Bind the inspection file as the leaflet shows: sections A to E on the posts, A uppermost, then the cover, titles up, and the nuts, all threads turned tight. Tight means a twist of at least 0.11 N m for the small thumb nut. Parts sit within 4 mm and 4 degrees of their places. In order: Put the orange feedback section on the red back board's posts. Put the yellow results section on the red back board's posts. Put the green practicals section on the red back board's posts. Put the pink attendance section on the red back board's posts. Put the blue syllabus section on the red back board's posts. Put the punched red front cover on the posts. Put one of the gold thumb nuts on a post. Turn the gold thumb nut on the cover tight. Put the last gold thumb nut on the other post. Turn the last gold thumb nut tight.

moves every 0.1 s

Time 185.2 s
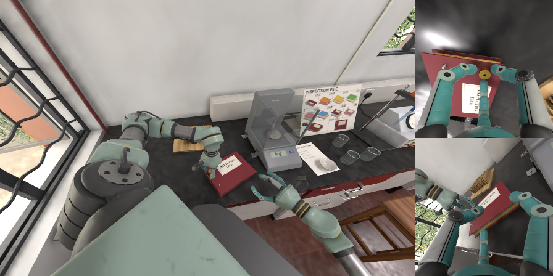C546 R560637328443515580524597499069t500492647i553528647m449530647e605619211 L504651344500600500405500532030t500523646i520488647m480488647e435585352 E543545

L500499499
L500500499
hold
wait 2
L500498498500502500500t500497500i496502500m504502500
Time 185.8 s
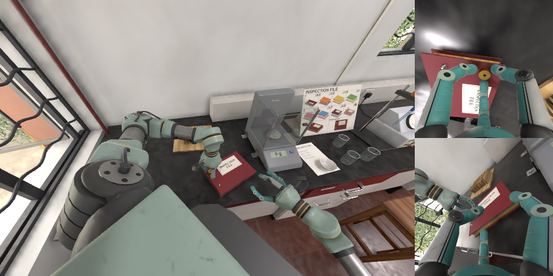C546 R560637328443515580524597499069t500492647i553528647m449530647e605619211 L504652344500600500405500532030t500523646i520488647m480488647e435585352 E543545

L500498498500506500500t500496500i496503500
L500498499500513500500i496503500m505502500
L500499499500523500500t500496501i495503500m505503500
L500499499500540500500t500496501i495503500m505503500
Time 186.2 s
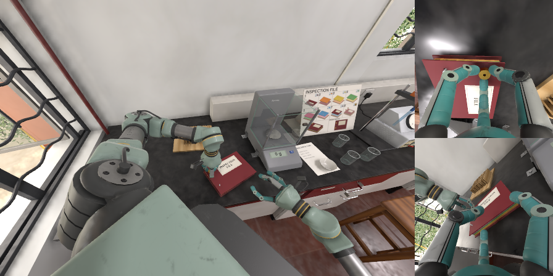C546 R560637328443515580524597499069t500492647i553528647m449530647e605619211 L504652344500600500412500547020t500519647i515491647m485491647e435584352 E543545

L500499498500556500500t500495500i495503500m505503500
L500498499501568500500t500498499i499501499m501501499
L500499499501572500500t500493496i492505495m508504495
L500499499500574500500t500487493i485510490m515508491e506484507
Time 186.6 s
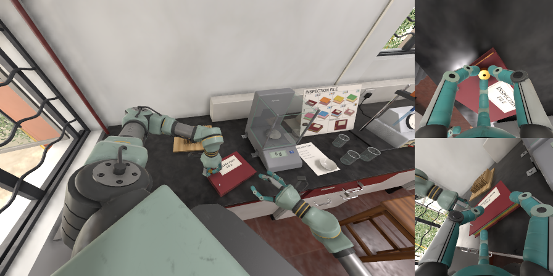C546 R560637328443515580524597499069t500492647i553528647m449530647e605619211 L504652344500600500467500594017t500517647i513491647m487492646e436580354 E543545

L500499499500574500500t500484492i480513487m519511488
L501498499500574500500
L501497499500574500500m517511489
L501497499500574500500
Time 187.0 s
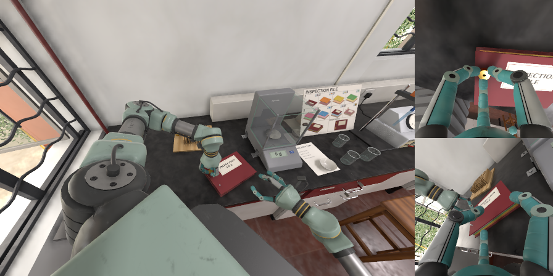C546 R560637328443515580524597499069t500492647i553528647m449530647e606619211 L504652344500600500548500588015t500516646i513492646m488492646e437575356 E543545

L501497499500574500500
L501498499500574500500
L501498498500574500500e508483506
L501497498500574500500
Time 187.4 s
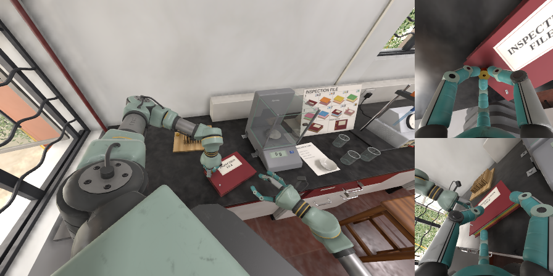C546 R560637328443515580524597499069t500492647i553528647m449530647e606619211 L504652344500600500597500523015t500516646i513492646m488492646e439571357 E543545

L501497498500574500500
L501497498500574500500i482513488m516512489
L500497499500574500500
L500497499500574500500
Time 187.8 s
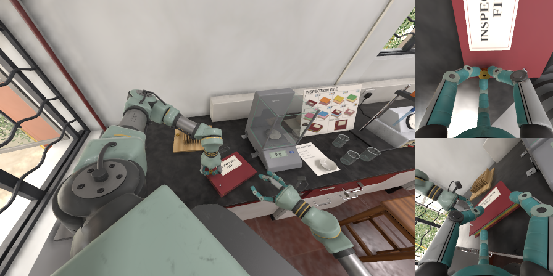C546 R560637328443515580524597499069t500492647i553528647m449530647e605619211 L504652344500600500582500443015t500517646i512492646m488492646e441566358 E543545

L500497499500574500500
L500497498500574500500
L500497498500574500500
L500498498500574501500e512482505
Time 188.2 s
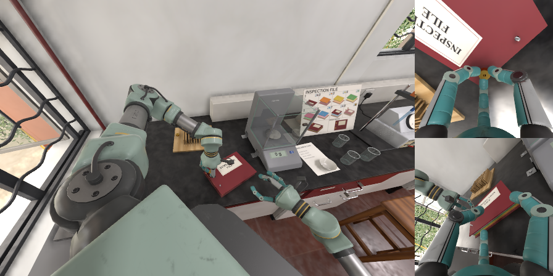C546 R560637327443515580524597499069t500492647i553528647m449530647e605619211 L504652344500600500512500401015t500517646i512492646m488492646e443562359 E543545

L500497498500574501500
L499497499500574501500
L499497499500574500500e506489502
L499497499500574500500
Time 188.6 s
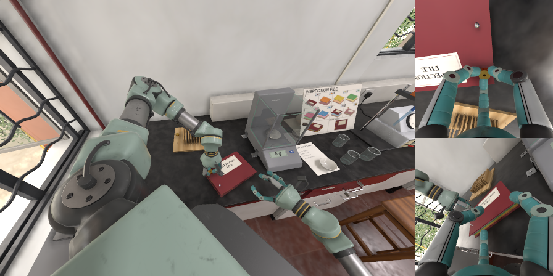C546 R560637328443515580524597499069t500492647i553528647m449530647e605619211 L504652344500600500434500425015t500517646i512492646m488492646e446556361 E543545

L499497498500570500500
L499497498500551501500
hold
L500497499500510500500t500487494i485512491m513510492
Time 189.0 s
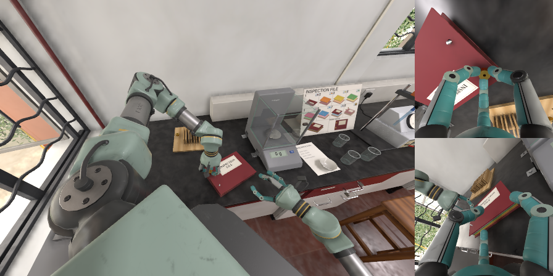C546 R560637327443515580525597499069t500492647i553528647m449530647e606619211 L504651344500600500405500470015t500517646i512492646m488492646e448553361 E543545

Lt500489495i488511493m511509494
hold
Li488511492
hold
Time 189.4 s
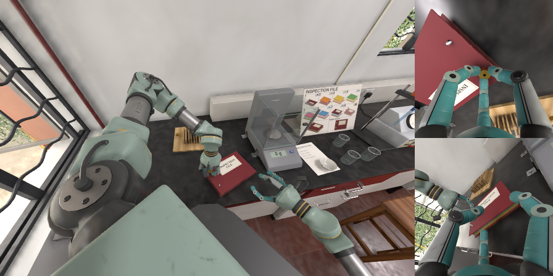C546 R560637328443515580524597499069t500492647i553528647m449530647e606619211 L504651344500600500404500470015t500517647i513492647m487493646e448553361 E543545

hold
L500498498
Lt500491496i490508494m508506495
L500498498501498500500t500497499i497503499m503502499
L500498498501494500500t500501500i501500500m499500500
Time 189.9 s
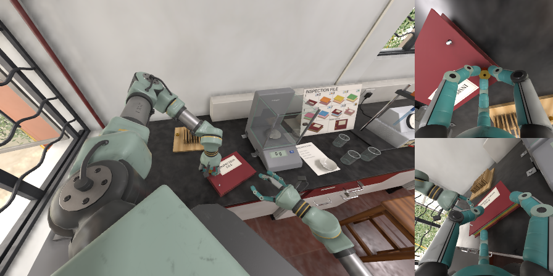C546 R560637328443515580524597499069t500492647i553528647m449530647e606619211 L504651344500600500405500469017t500518647i514492647m487492647e448553361 E543545

L500498498500487500500t500502500i502499500m498499500
L499498499500477500500t500503500i503498500m497499500
L499498499500460500500t500504499i504498499m497498499
L499499499500443500500t500505500i506497500m494496500
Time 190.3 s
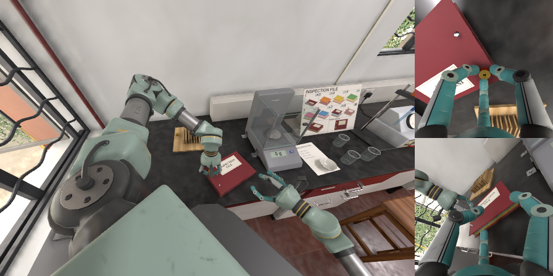C546 R560637328443515580524597499069t500492647i553528647m449530647e605619211 L504651344500600500418500442024t500522647i517491647m484491647e447555361 E543545

L499499498500432500500t500502500i504497500m495497500
L499499498500427500500
L499498499500426500500i501499500
L500498499501425500500
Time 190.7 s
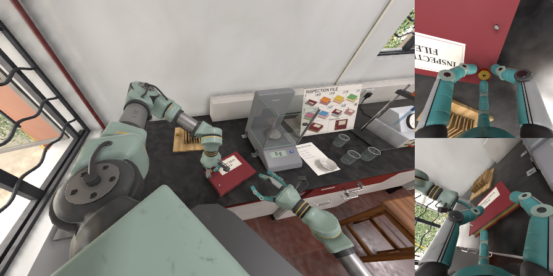C546 R560637328443515580524597499069t500492647i553528647m449530647e606619211 L504651344500600500486500401031t500523647i520488647m480488647e443560360 E543545

L500499498501425500500
L500499498501425500500
L500499498501426499500
L500498499500426499500
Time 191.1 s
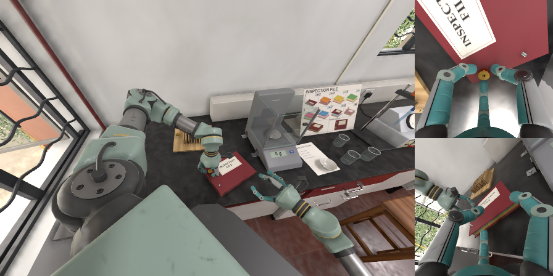C546 R560637328443515580524597499069t500492647i553528647m449530647e606619211 L504651344500600500565500424031t500523647i520488647m480488647e441565359 E543545

L500498499500426499500
L500498498500425500500e497511497
L500499498501425500500
L500499498501425500500
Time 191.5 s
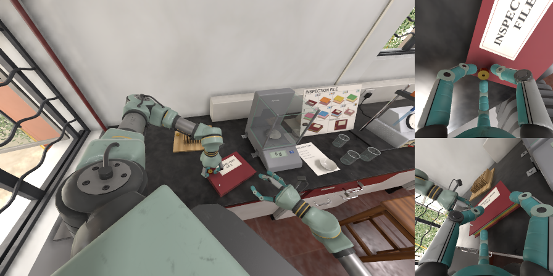C546 R560637328442515580524597499069t500492647i553528647m449530647e605619211 L504651344500600500600500498031t500523647i520488647m480488647e439570357 E543545

L500499498500426500500
L500499499500426500500
L500498499500426500500
L500499499501425500500
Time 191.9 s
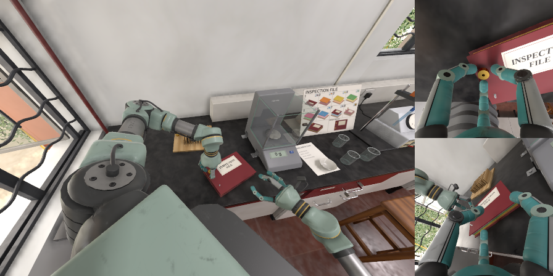C546 R560637328443515580524597499069t500492647i553528647m449530647e605619211 L504652344500600500568500573031t500523647i520488647m480488647e437575356 E543545

L500499499501425500500
L500499498501425500500e498513496
L500498498500426500500
L500498498500426500500
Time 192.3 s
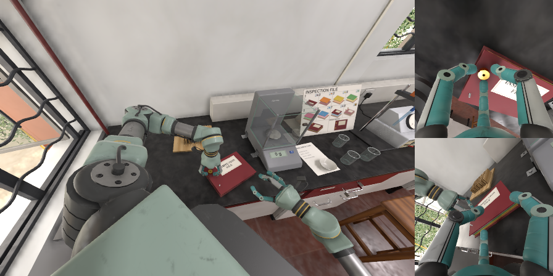C546 R560637328443515580524597499069t500492647i553528647m449530647e605619211 L504652344500600500490500599031t500523647i520488647m479488647e436579354 E543545

L500498498500426500500
L500499499501425500500
L500499499501425500500
L500499498501429500500
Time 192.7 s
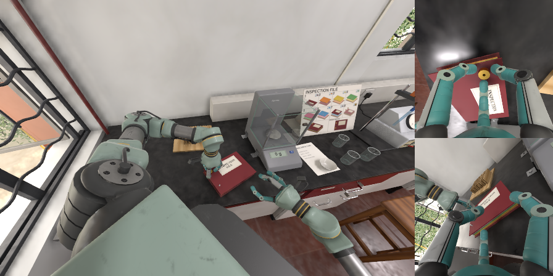C546 R560637328443515580524597499069t500492647i553528647m449530647e605619211 L504652344500600500419500558031t500523647i520488647m479488647e435584352 E543545

L500499498500449500500
L500499498500472500500
hold
L500498499
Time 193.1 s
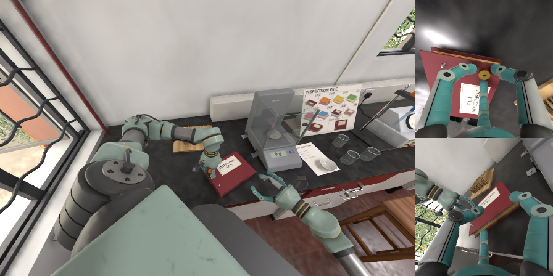C546 R560637328443515580524597499069t500492647i553528647m449530647e605619211 L504652344500600500404500527031t500523647i520488647m479488647e435587350 E543545

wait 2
L500498499500502500500t500494500i495503500m505503500
L500499499500506500500
L500499499500514500500t500494500
L500499498500523500500t500494500i495503500m505503500
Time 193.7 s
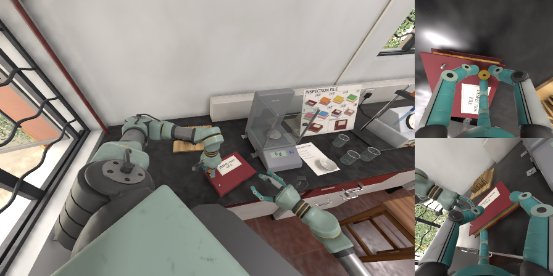C546 R560637328443515580524597499069t500492647i553528647m449530647e605619211 L504652344500600500405500533021t500518647i516491647m484490647e435587351 E543545

L500498498500540500500t500499500i495503500m505503500
L500498498500557500500t500500499e504486507
L500498499500568500500t500494497i495503497m505503497
L500499499500573500500t500487494i489507493m511506493
